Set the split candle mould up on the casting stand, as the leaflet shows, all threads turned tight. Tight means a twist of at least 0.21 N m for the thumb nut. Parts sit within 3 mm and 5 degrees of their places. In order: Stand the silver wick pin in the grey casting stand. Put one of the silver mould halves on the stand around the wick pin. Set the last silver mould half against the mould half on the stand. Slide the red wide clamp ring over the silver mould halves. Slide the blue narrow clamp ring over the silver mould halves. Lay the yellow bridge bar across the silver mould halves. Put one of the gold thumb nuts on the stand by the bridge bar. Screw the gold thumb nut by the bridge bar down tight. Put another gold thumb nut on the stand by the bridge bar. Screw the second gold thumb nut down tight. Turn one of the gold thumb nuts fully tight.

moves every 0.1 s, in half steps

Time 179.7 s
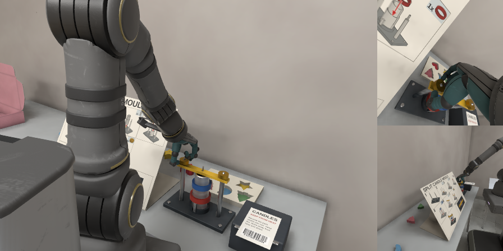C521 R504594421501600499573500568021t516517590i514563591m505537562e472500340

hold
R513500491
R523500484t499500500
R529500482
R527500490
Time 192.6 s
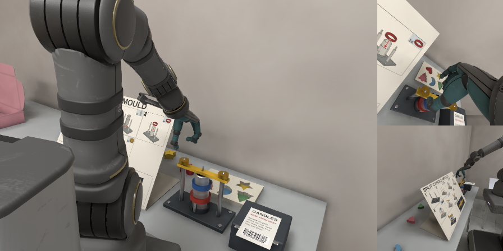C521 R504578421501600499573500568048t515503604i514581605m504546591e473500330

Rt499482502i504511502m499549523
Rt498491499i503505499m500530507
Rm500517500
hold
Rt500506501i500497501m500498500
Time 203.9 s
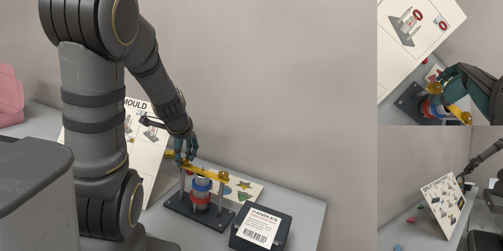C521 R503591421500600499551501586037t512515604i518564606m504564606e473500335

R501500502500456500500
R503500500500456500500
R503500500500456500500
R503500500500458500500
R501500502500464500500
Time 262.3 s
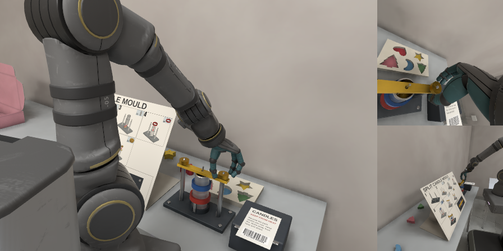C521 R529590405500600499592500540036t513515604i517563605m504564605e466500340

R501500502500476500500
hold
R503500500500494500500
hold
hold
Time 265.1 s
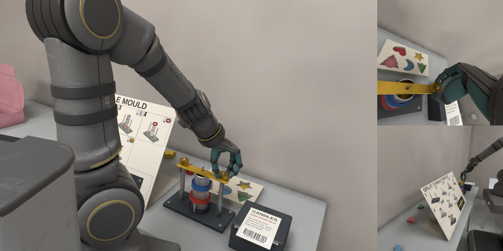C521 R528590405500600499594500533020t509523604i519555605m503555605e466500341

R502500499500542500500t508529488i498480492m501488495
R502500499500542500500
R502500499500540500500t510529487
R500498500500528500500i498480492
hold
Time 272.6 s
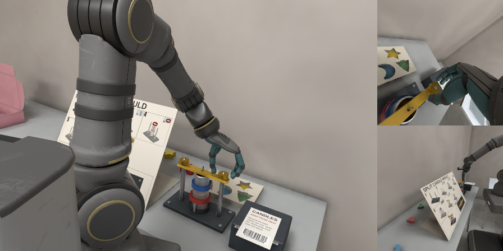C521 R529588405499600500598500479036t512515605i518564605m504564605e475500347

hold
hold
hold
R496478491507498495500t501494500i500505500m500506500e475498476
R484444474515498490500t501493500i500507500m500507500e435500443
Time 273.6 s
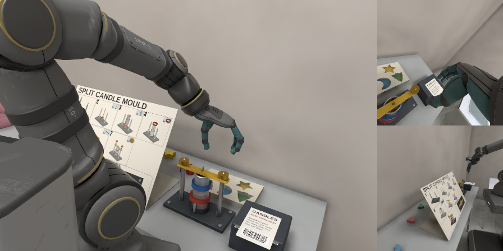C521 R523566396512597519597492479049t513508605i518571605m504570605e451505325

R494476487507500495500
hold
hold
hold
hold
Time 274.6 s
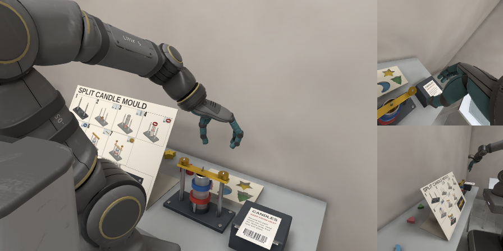C521 R522563394514597522597491479050t513508605i518571605m504570605e448507322

done
